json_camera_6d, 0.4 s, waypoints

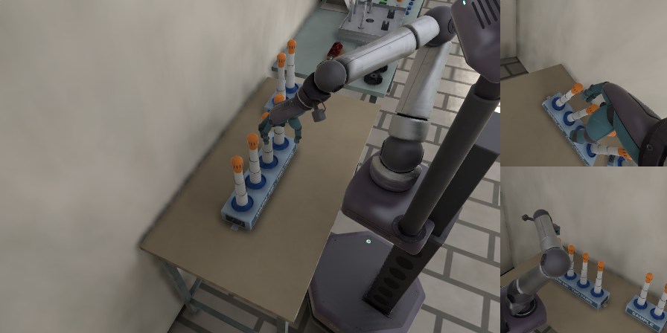R 91 -79 1016, 5 64 77, -100 -3 9, 70, tips 15 4 124, 23 90 126, 6 89 125, -10 40 66, -21 39 59. Base. Camera 1884, -6 -64 -77
{"arm": {"position": [0.091, -0.079, 1.016], "rotation": [-0.078, 0.766, -0.638, -0.996, -0.029, 0.086], "gripper": 0.070, "thumb": [0.015, 0.004, 0.124], "index": [0.023, 0.090, 0.126], "middle": [0.006, 0.089, 0.125], "ring": [-0.010, 0.040, 0.066], "little": [-0.021, 0.039, 0.059]}, "base": [0.000, 0.000, 0.000]}

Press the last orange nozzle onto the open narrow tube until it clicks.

{"arm": {"position": [0.101, -0.080, 1.013], "rotation": [-0.072, 0.769, -0.635, -0.996, -0.019, 0.090], "gripper": 0.071, "thumb": [0.015, 0.004, 0.124], "index": [0.023, 0.090, 0.126], "middle": [0.006, 0.089, 0.125], "ring": [-0.010, 0.040, 0.065], "little": [-0.021, 0.039, 0.058]}, "base": [0.000, 0.000, 0.000]}
